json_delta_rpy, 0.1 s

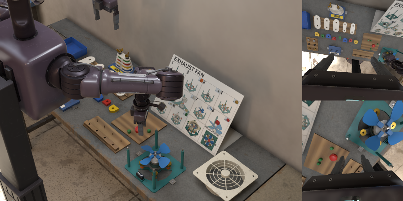R 385 -210 125, 0 -1 -100, -85 -53 1, 48. L 512 115 466, 0 0 -100, 0 -100 0, 110. Base. Camera -576 -1173 1452, 55 52 -65, 68 -73 -1

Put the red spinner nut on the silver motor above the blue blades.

{"right": {"position": {"x": 14.8, "y": 19.8, "z": -4.9}, "rotation": {"roll": 0.1, "pitch": -0.1, "yaw": 6.6}}, "left": {"position": {"x": -0.6, "y": 0.0, "z": 0.3}}}
